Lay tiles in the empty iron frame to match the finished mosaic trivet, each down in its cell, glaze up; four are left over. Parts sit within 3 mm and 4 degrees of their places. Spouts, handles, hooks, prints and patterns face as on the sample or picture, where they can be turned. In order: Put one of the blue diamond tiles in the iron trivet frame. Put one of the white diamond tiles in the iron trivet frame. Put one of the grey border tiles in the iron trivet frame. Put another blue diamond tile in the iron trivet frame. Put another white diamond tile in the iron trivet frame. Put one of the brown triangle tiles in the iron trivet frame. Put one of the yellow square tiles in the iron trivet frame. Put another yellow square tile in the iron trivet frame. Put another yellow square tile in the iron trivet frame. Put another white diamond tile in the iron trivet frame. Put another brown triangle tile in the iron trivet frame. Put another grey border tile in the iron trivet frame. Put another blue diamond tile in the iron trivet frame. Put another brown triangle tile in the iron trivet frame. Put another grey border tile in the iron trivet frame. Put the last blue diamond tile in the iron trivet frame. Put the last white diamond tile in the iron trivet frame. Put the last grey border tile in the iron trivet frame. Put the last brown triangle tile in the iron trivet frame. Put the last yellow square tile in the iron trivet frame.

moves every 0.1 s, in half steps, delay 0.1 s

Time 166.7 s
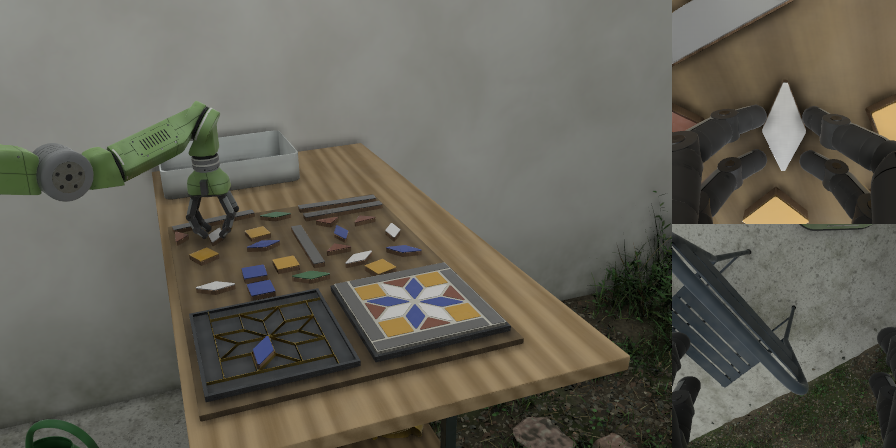C525 R381625360500600500534500594126t518426647i518574647m482574647r482426647e319589397 L423650580500600500600500498025t518520647i518480647m482479647r482520647e366594529

L498502501e500500500
Le500500500
hold
hold
Lt500494500i500505500m500505500r500494500
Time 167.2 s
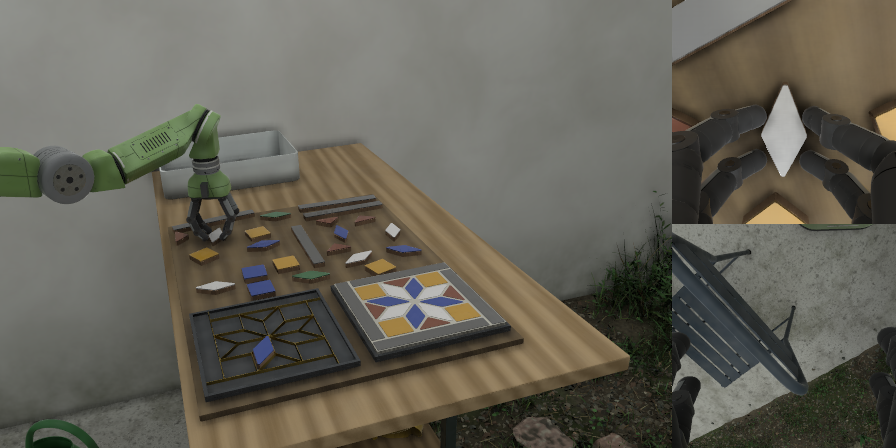C525 R381625360500600500534500594126t518426647i518574647m482574647r482426647e319589397 L423651581500600500600500498025t518520647i518480647m482479647r482520647e366595529

hold
Lt500494500i500505500m500505500r500494500
Lt500500499i500500499m500505500r500495500
Lt500493497i500509497m500508497r500492497
Lt500482492i500524489m500523489r500477489
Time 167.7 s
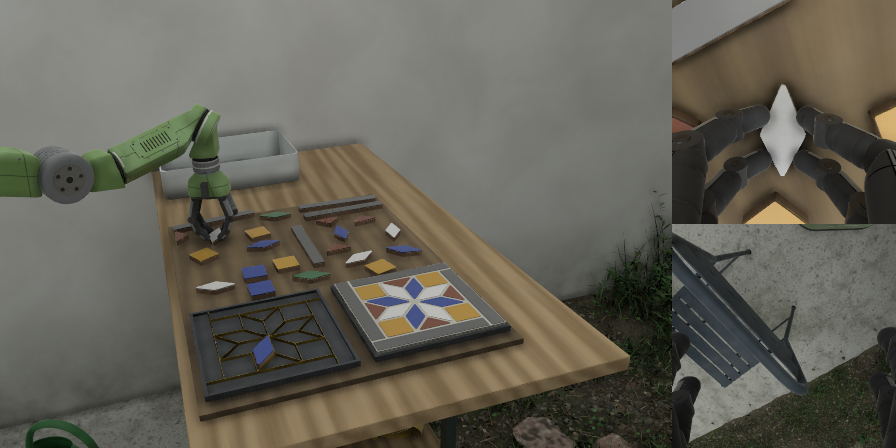C525 R381625360500600500534500594126t518426647i518574647m482574647r482426647e319589397 L423651581500600500600500498018t518516647i518482647m482484647r482515647e366595529

Lt500485494i500521492m500520491r500480490
Lt500493497i500513495m500512495r500487494
Lt500492497i500514495m500513495r500486494
Li500515494m500514494r500485493
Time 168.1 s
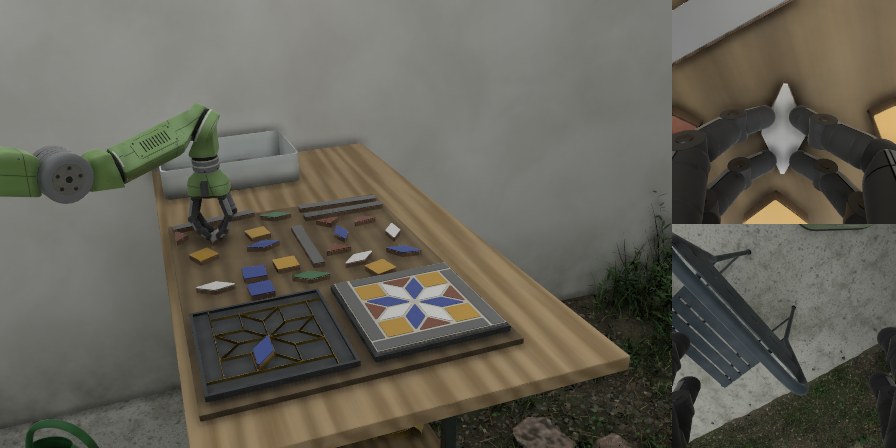C525 R381625360500600500534500594126t518426647i518574647m482574647r482426647e319589397 L423651581500600500600500498009t519511645i518486646m482487646r482512646e366595529

Lt499491496i500516493m500516493r500484492
Lt499490495i500518492m500517492r500482491
Lt499489495i500519492m500518492r500481491
L497502499t499488494i500520491m500519491r500480490
L497490499t499487494i500521490m500521490r500479489
L497470499t499486493i500523489m500522489r500478488
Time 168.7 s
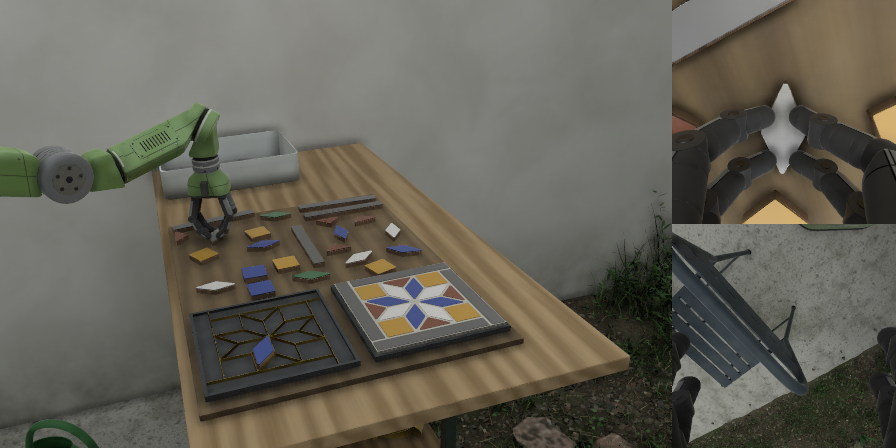C525 R381625360500600500534500594126t518426647i518574647m482574647r482426647e319589397 L423650581500600500600500498009t519511645i518486646m482487646r482512646e366595529

L501456490500496500500t499485493i500524488m500523488r500476488
L507460472500492500500t499487494i500521490m500520490r500479489
L515470444500486500500
L527480415500482500500
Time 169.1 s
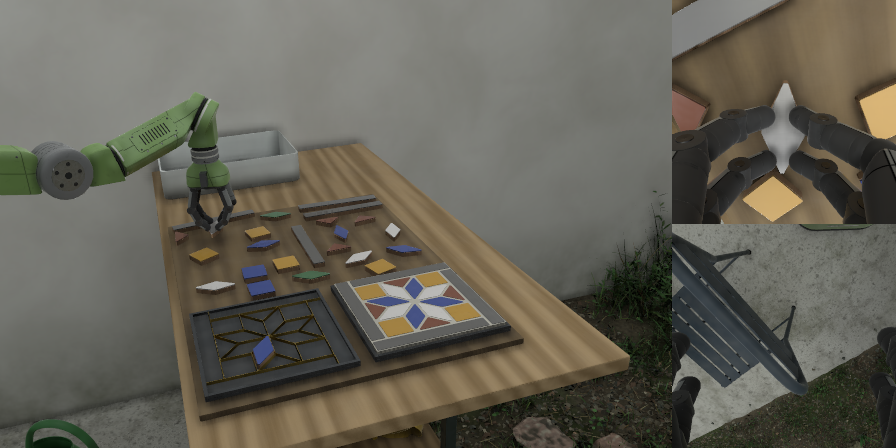C525 R381625360500600500534500594126t518426647i518574647m482574647r482426647e319589397 L424644578500600500600500500009t519511645i518486646m482487646r482512646e366592528

L535488396499478498500r500479490
L537494393499478498500
L535498394498478501500t499486493i500523489m500523489r500477488
L535498394498478501500t499487494i500521490m500520490r500479489
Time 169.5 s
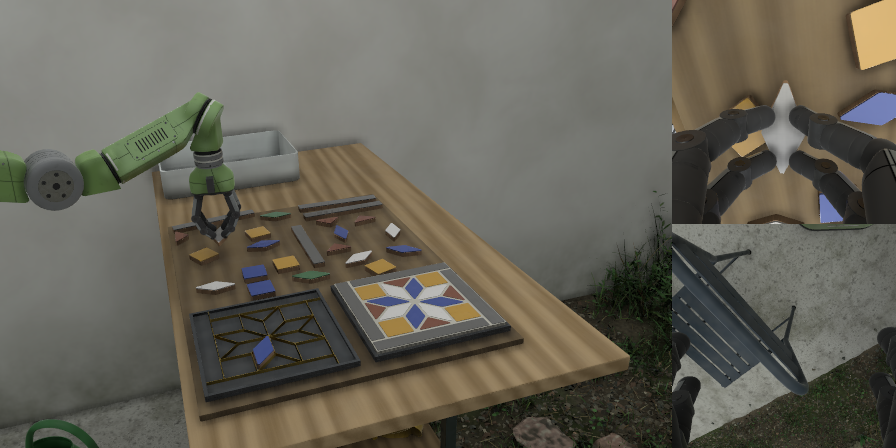C525 R381625360500600500534500594126t518426647i518574647m482574647r482426647e319589397 L431641558501600501599499515009t519511645i518486646m482487646r482512646e366595519

L535500394498478501500i500522490m500521490r500478489
L535498394499478498500t499485492i500525488m500524488r500476487
L535498394499478498500t499486493i500522489m500522489r500478488
L534498395497478499500t499488494i500520491m500519491r500480490
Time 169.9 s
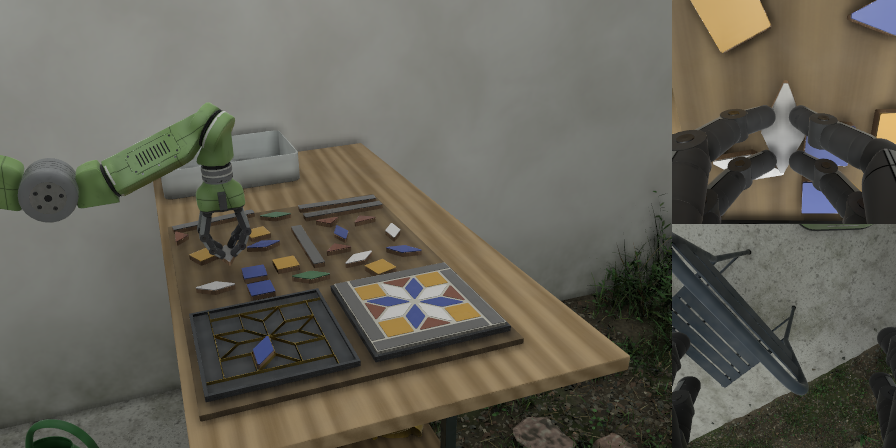C525 R381625360500600500534500594126t518426647i518574647m482574647r482426647e319589397 L439641536500600501595500531009t519511645i518486646m482487646r482512646e368597512

L534498395497478499500t499487494i500521490m500520490r500479490
L535498394499478498500t499485492i500524488m500523488r500476487
L536500395500478500500t499483491i500527486m500526486r500474485
L536502395500478500500i500528485m500527485r500472484
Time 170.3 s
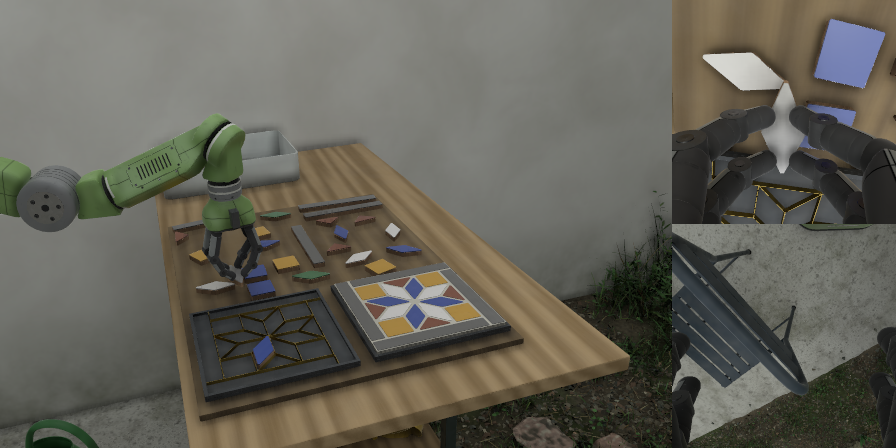C525 R381625360500600500534500594126t518426647i518574647m482574647r482426647e319589397 L447641513500600501588500547009t519511645i518486646m482487646r482512646e373598505

L532504400497478499500t499482491
L530506408497478499500
L523508427499482498500
L515506448499486498500
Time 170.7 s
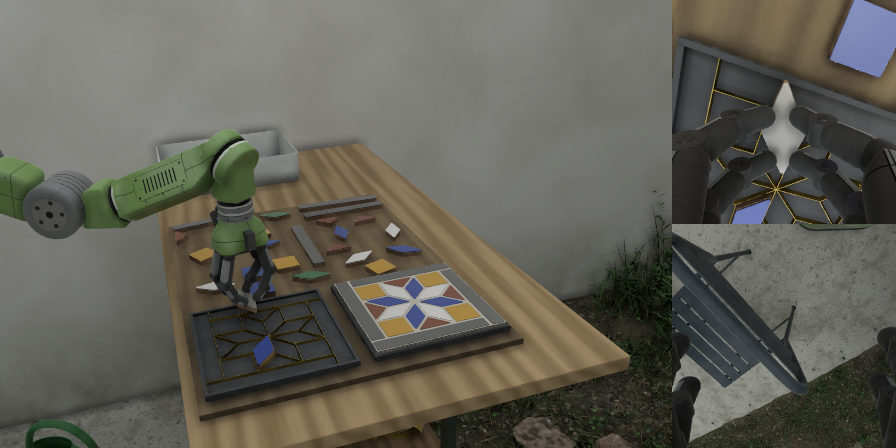C525 R381625360500600500534500594126t518426647i518574647m482574647r482426647e318589397 L456643489499600501579500562009t519511645i518486646m482487646r482512646e382597495

L507502472499490498500
L503500489t499485492i500524488m500523488r500476487
Lt499489494i500519491m500518491r500481490
Lr500481491
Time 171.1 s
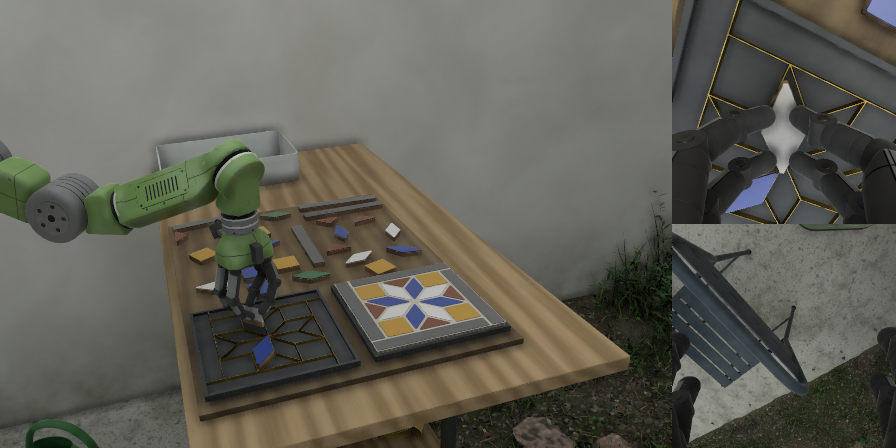C525 R381625360500600500534500594126t518426647i518574647m482574647r482426647e318589397 L458644484500600501575500566009t519511645i518486646m482487646r482512646e383598494

L497498502t499488495m500519491
L498502504t499487494i500521490m500520490r500479490
L500508504500498500500
L500512504500496500500
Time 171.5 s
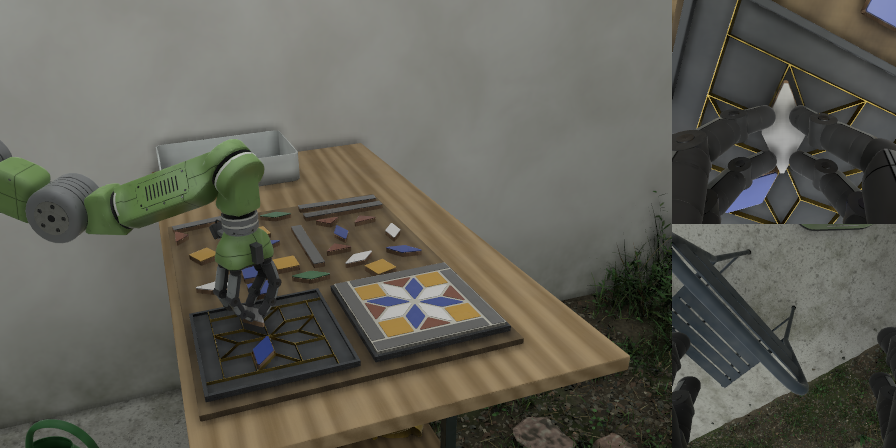C525 R381625360500600500534500594126t518426647i518574647m482574647r482426647e318589397 L457644484500600500575500566009t519511645i518486646m482487646r482512646e383598494

L499516503
L500516500
L498512501t499488494i500520491m500519491r500480490
L498506501
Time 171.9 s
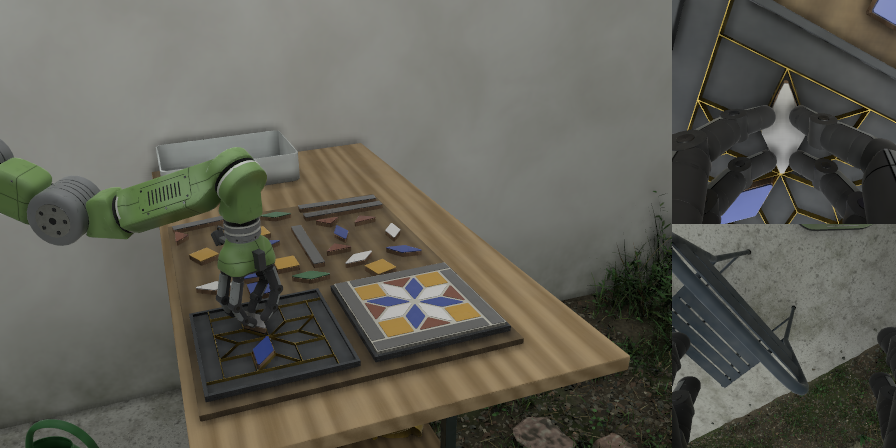C525 R381625360500600500534500594126t518426647i518574647m482574647r482426647e318589397 L458648484500600500574500568009t519511645i518486646m482487646r482512646e383599494

hold
Lt499486493i500523489m500522489r500477488
Lt499487494i500520490m500520490r500479490
Lt499488494m500519490r500480490
Lt499490495i500518492m500517492r500483491
Lt499498498i500508496m500507496r500493496
